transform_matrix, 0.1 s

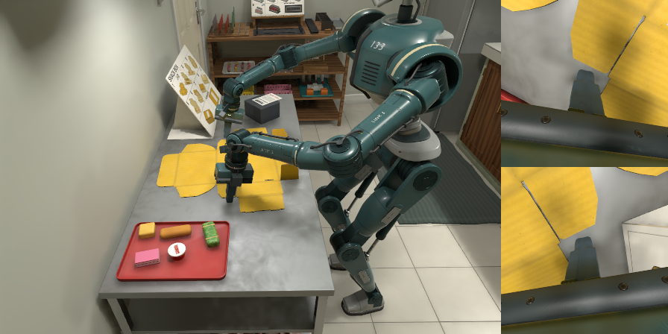R 582 -197 814, 19 -5 -98, 96 -17 20, 0. L 583 204 814, 21 4 -98, -96 -16 -21, 0. Base. Camera 561 1042 1533, -5 -81 -58, -100 8 -4
right matrix: 0.180 0.965 0.192 0.582 0.984 -0.174 -0.048 -0.197 -0.013 0.198 -0.980 0.814; gripper: 0.000
left matrix: 0.164 -0.964 0.209 0.583 -0.986 -0.160 0.036 0.204 -0.001 -0.212 -0.977 0.814; gripper: 0.000
base: 0.000 0.000 0.000

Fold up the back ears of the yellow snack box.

right matrix: 0.178 0.965 0.190 0.582 0.984 -0.172 -0.044 -0.185 -0.010 0.195 -0.981 0.810
left matrix: 0.161 -0.965 0.207 0.584 -0.987 -0.159 0.030 0.192 0.004 -0.210 -0.978 0.812
